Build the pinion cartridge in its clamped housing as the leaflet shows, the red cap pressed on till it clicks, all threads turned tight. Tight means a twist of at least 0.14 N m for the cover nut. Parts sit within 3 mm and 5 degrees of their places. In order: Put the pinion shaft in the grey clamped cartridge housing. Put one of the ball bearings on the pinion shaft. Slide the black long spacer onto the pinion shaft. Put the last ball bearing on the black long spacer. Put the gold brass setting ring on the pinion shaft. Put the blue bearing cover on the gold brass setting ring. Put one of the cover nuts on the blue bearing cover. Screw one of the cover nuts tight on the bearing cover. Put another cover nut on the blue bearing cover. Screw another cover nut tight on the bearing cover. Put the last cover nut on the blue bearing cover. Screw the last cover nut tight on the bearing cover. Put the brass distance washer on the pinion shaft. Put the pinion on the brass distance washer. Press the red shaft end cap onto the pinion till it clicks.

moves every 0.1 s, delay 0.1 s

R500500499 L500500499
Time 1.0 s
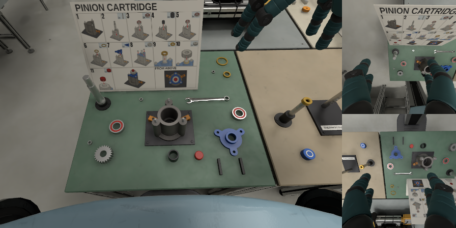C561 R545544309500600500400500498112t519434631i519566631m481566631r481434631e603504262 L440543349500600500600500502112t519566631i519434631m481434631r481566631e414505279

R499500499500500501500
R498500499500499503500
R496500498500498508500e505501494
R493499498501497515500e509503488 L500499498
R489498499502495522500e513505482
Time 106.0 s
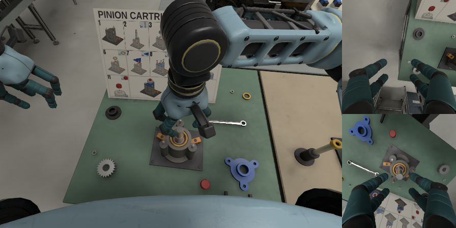C561 R506587291500600500408500460042t519471631i519529631m481529631r481471631e580546302 L421582306500600500600500502049t519532631i519468631m481468631r481532631e374552251

hold
hold
B499500499
B492502489
B481506472
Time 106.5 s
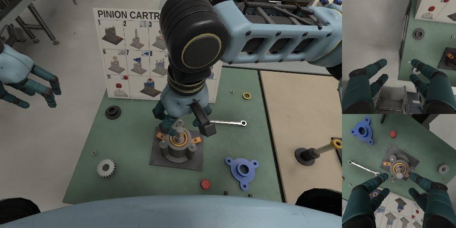C561 R506585291500600500408500460042t519471631i519529631m481529631r481471631e580545301 L421582306500600500600500502049t519532631i519468631m481468631r481532631e374552251

B471510457
B469511454
B474508463
B486504481
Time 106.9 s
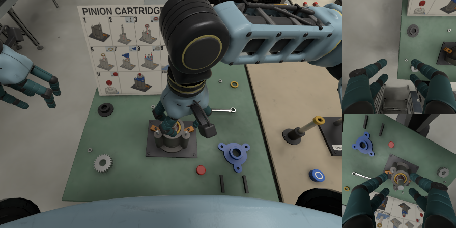C561 R506585291500600500408500460042t519471631i519529631m481529631r481471631e580544302 L421581305500600500600500502049t519532631i519468631m481468631r481532631e374552250

hold
hold
hold
hold
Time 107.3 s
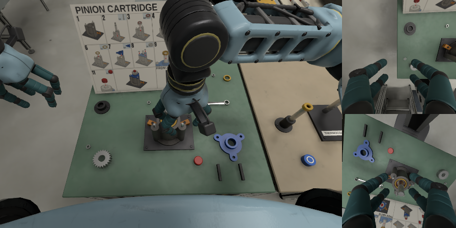C561 R506586292500600500408500461042t519471631i519529631m481529631r481471631e580545301 L421582306500600499600500502049t519532631i519468631m481468631r481532631e374552251

hold
hold
hold
hold
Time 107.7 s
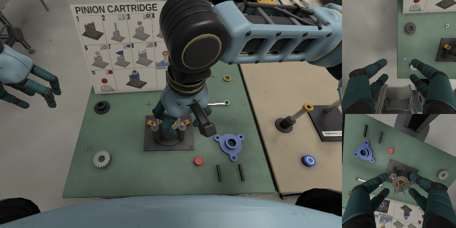C561 R506585291500600500408500460042t519471631i519529631m481529631r481471631e580545302 L421581306500600500600500502049t519532631i519468631m481468631r481532631e374552251

Lt500501500i500499500m500498500r500501500
Lt500509502i500491502m500491502r500509502
Lt500520502i500479502m500479502r500521502
Lt500528500i500472500m500472500r500528500
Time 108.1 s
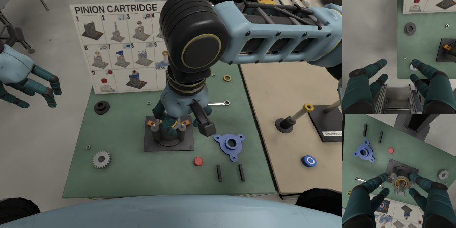C561 R506586291500600500408500460042t519471631i519529631m481529631r481471631e580545301 L421582305500600499600500502049t519533631i519467631m481468631r481532631e374552250

Lt500522499i500474498m500474498r500527498
Lt500515498
Lm500491498
hold
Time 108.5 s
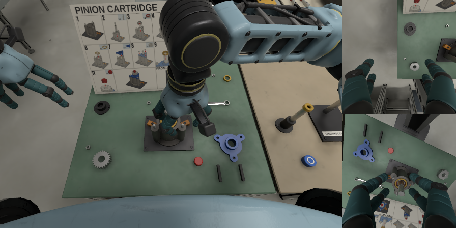C561 R506586291500600500408500460042t519471631i519529631m481529631r481471631e580545301 L421582306500600500600500502109t519563632i519438632m481438632r481563632e374552251

Lr500501500
R503498499t500501500i500499500m500499500r500501500 Lt500489500i500510500m500510500r500489500
R506494499500501500500 Lt500488500i500511500m500512500r500488500
R515499500500503500500 Lt500489500i500511500m500511500r500489500
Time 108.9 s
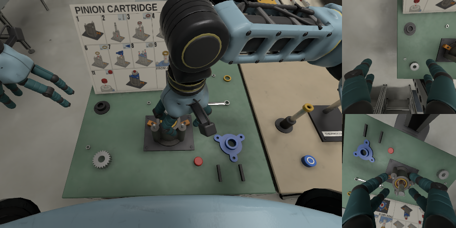C561 R506585291500600500408500460042t519471631i519529631m481529631r481471631e580545301 L421582306500600500600500502105t519560632i519439632m481439632r481561632e374552251

R527513501500507500500 Lt500490499i500510499m500510499r500489499
R541530503500510500500 Lt500489498i500510499m500511499r500489499
R553544504500513500500 Lt500489494i500510497m500511496r500489496
R560552504500514500500 Lt500485486i500512489m500512488r500487488
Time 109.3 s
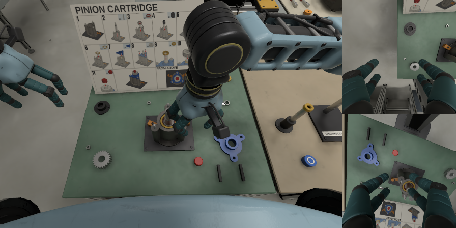C561 R515590292500600500405500468041t519471631i519528631m481528631r481471631e588547298 L421582306500600500600500502078t519546630i519452631m481452631r481547631e374552251

R564556503500515500500 Lt500484483i500516484m500517482r500483482
R564556503500515499500 Lt500487486i500515484m500515484r500486484
R563555503500515499500 Lt500491490i500512487m500511488r500489488
R556549502500513499500 Lt500492495i500509491m500509493r500491493
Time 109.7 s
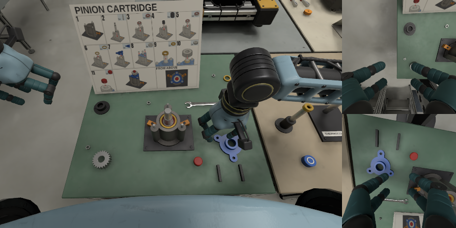C561 R535609294499600500401499484041t519471631i519528631m481528631r481472631e608555283 L421582306500600500600500502042t519528613i519469616m481470615r481530614e374552251

R545539502500510499500 Lt500493498i500508495m500508496r500492496
R531526501500507499500 Lt500496499i500508497m500505498r500495498
R517514500 Lt500497500i500503499m500503499r500496499
Lt500499499i500501499m500502499r500498499
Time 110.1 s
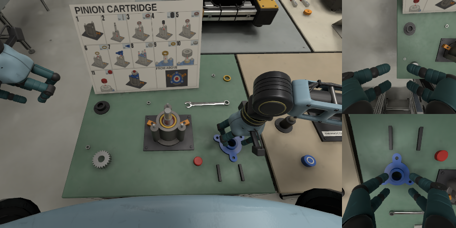C561 R549621295499600499400499496041t519471631i519528631m481528631r481472631e619557267 L421582306500600500600500502026t519520609i519479609m481478610r481522609e374552251

Lt500497499i500503498m500505498r500496498
Lt500499499i500502499m500502499r500499499
Lt500498499i500504498m500503498r500497498
Lt500501501i500500501m500500501r500500501
Li500500501
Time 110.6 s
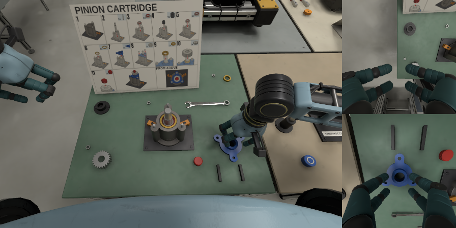C561 R550622295500600499400500496041t519471631i519528631m481528631r481472631e620557265 L421582306500600500600500502020t519518608i519482608m481482608r481519608e374552251

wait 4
R499500500
hold
hold
hold
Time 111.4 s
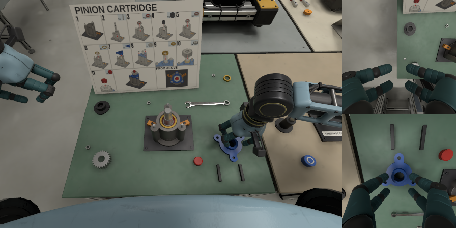C561 R550622295500600499400500496041t519471631i519528631m481528631r481472631e620558266 L421582306500600500600500502022t519519609i519481609m481481609r481519609e374552251

R499508498
R499517497501501500500
R499523497
R499523497
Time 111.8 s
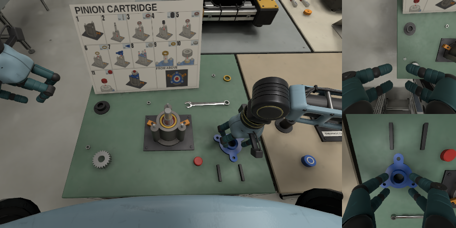C561 R549625295500600500400500497041t519471631i519528631m481528631r481472631e619558266 L421582306500600500600500502022t519519609i519481609m481481609r481519609e374552251

R500516498
hold
hold
hold
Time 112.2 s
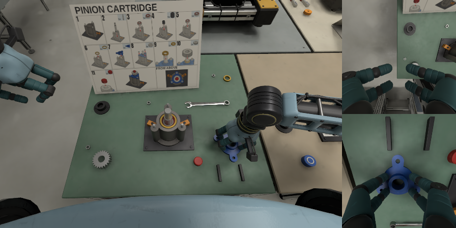C561 R549630294500600500400500497041t519471631i519528631m481528631r481472631e619561266 L421582306500600500600500502022t519519609i519481609m481481609r481519609e374552251

Rt500505500i500495500m500495500r500505500
hold
Rt500505500m500495500r500505500
Rt500505500i500495500m500495500r500505500
Rt500505500i500495500m500495500r500505500
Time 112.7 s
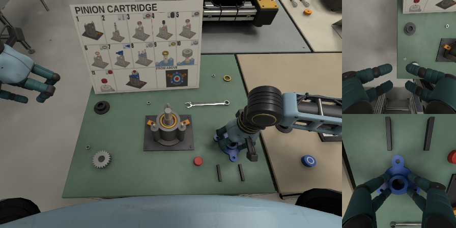C561 R549630294500600500400500497034t519475631i519525631m481524631r481476631e619561266 L421582306500600500600500502022t519519609i519481609m481481609r481519609e374552251

Rt500505500i500495500
Rt500501500i500499500m500499500r500501500
Rt500505498i500494498m500494498r500506498
Rt500509497i500488496m500488496r500512496
